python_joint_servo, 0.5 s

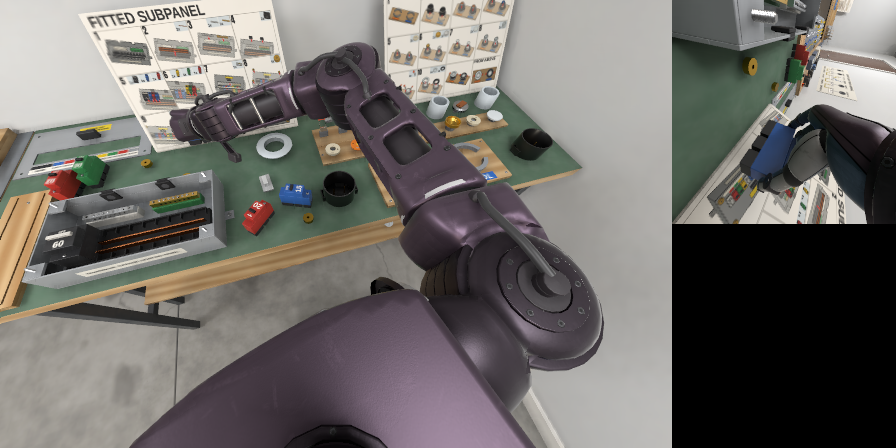R joints 92 15 -112 72 27 -26 14, 698 31 942, 81 -20 -55, 24 97 0, 48, tips 14 -2 104, 13 80 105, 5 38 53, -9 36 47, -18 35 42. Torso joints 631. Base. Camera 108 -34 1333, 41 -23 -88, -50 -87 0
arm.servo_j([1.600, 0.259, -1.961, 1.263, 0.477, -0.456, 0.243])
arm.gripper.move(0.048)
arm.move_thumb(0.014, -0.002, 0.104)
arm.move_index(0.013, 0.080, 0.105)
arm.move_middle(0.005, 0.038, 0.053)
arm.move_ring(-0.009, 0.036, 0.047)
arm.move_little(-0.018, 0.035, 0.042)
torso.move(0.631)
base.move(0.000, 0.000, 0.000)

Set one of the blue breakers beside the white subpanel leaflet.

arm.servo_j([1.505, 0.260, -1.906, 1.227, 0.338, -0.445, 0.265])
arm.gripper.move(0.033)
arm.move_thumb(0.013, 0.015, 0.105)
arm.move_index(0.014, 0.063, 0.106)
arm.move_ring(-0.009, 0.036, 0.046)
